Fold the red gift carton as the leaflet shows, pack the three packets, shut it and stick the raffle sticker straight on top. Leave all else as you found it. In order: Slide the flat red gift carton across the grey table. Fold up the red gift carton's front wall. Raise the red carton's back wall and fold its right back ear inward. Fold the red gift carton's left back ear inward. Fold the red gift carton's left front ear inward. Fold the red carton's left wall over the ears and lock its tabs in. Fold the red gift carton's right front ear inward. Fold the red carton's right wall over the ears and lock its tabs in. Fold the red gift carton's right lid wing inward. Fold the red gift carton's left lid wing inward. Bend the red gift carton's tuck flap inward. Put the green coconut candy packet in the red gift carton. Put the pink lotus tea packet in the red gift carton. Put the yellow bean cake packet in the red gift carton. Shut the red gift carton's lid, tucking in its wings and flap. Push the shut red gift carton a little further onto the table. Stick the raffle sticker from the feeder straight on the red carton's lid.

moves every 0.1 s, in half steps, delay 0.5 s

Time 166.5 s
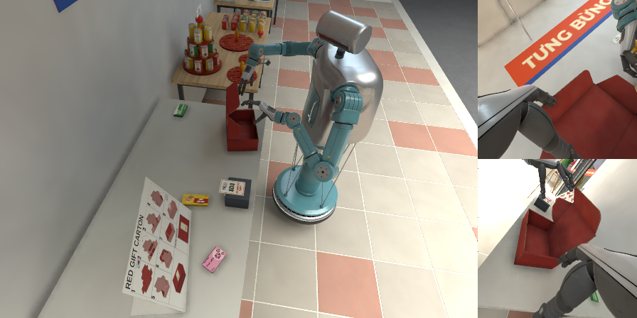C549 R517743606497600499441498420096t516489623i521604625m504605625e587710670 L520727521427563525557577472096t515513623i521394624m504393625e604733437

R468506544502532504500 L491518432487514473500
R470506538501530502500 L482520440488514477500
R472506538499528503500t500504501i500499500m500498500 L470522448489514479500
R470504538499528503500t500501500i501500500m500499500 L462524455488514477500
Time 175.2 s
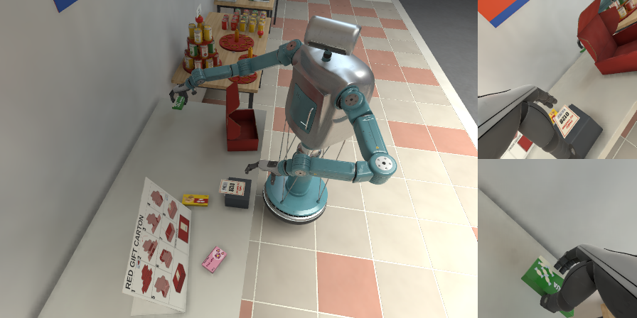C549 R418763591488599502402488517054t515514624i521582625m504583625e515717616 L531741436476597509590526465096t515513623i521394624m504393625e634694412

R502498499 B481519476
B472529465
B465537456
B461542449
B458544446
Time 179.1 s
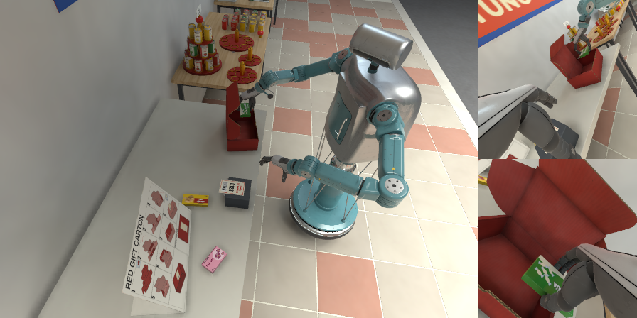C549 R512753563489599499401489492054t515514625i521582625m504583625e593726613 L545741444480597516574526437096t515513623i521394624m504393625e635694387

hold
hold
R500528500
R500558500
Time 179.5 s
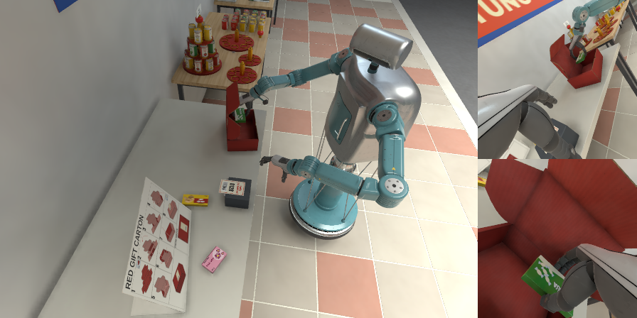C549 R509755558488599499401488493054t515514625i521582625m504583625e591726609 L545741444480597516574526437096t515513623i521394624m504393625e635694387

R500574500
R500570500e513516495
R502566499
R500558500
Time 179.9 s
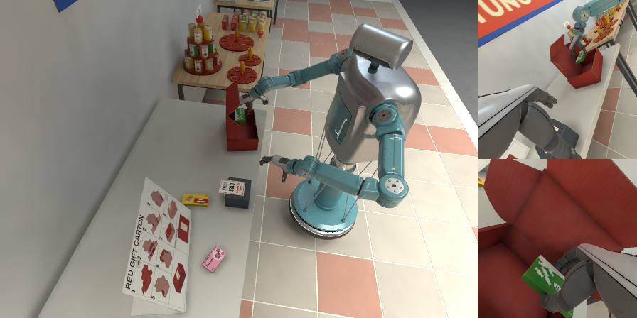C549 R508756558488599499401487493054t515514625i521582625m504583625e592727609 L545741444480597516574526437096t515513623i521394624m504393625e635694387

R500546500
R500534500t501508499i499495499m500497499
R502520499t500503500i500498500m500499500
Rt500499500i500501500m500501500
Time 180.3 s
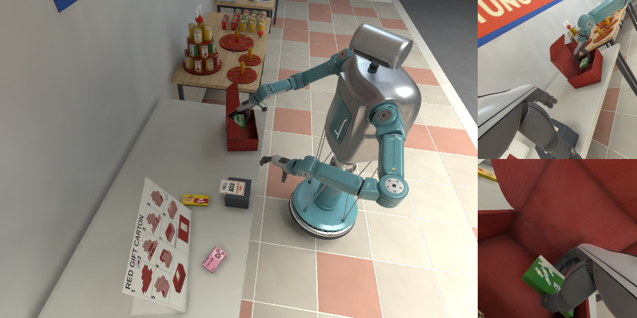C549 R508769558488599499401488493054t515514625i521582625m504583625e595731607 L545741444480597516574526437096t515513623i521394624m504393625e635694387

Rt500499500i500501500m500502500
Rt500498500i500502500m500502500
Rt500497500i500502500m500502500
Rt500492500i500506500m500505500
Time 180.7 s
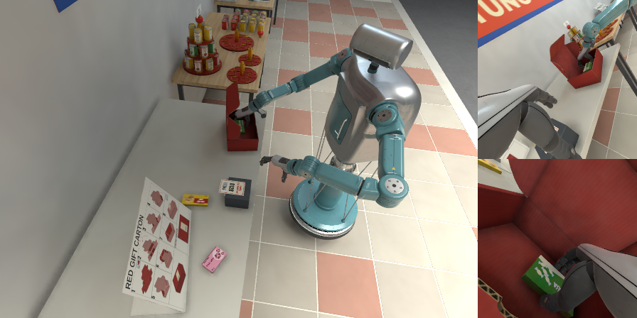C549 R508779558488599499401488493054t515513624i521582625m504582625e596733606 L545741444480597516574526437096t515513623i521394624m504393625e635694387

Rt500490500m500505500
Rt500490500i500503500m500503500
Rt500491500
Rt500493499
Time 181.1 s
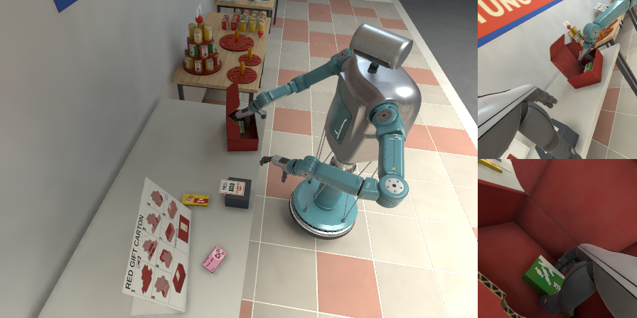C549 R509778558488599499401488493058t515512624i521585625m504585625e596733606 L545741444480597516574526437096t515513623i521394624m504393625e635694387

hold
Rt499497499
hold
Rt499499500
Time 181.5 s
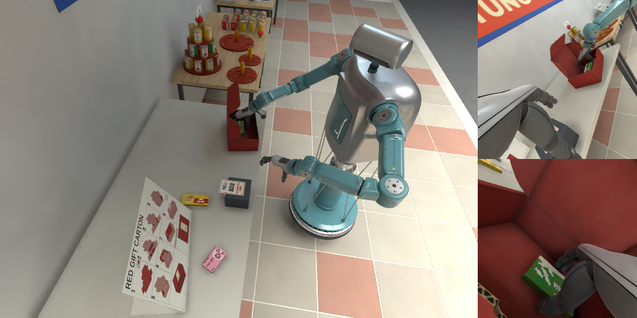C549 R508778558488599499401488493071t515504625i521589625m504589625e596733606 L545741444480597516574526437096t515513623i521394624m504393625e635694387

Rt499500500
Rt499501501
Rt500502501
R500490500t500503501
